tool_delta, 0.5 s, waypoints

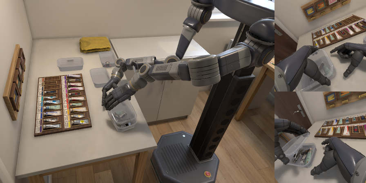R -62 768 853, 35 56 -75, -91 0 -42, 72, tips 15 -12 123, 15 106 124, 7 43 74, -10 40 66, -21 39 60. L -35 710 790, -11 97 24, 91 0 41, 96, tips 16 16 121, 22 -114 120, 4 -108 124, -12 -110 121, -28 -104 102. Base. Camera 804, 6 63 78, 100 -9 0

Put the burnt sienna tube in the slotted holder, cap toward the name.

R508500494500500500501t500499500i500500500m500500500r500500499l500500500 L503500489t494468503i500527507m500512501r501516504l501504502 B500500500
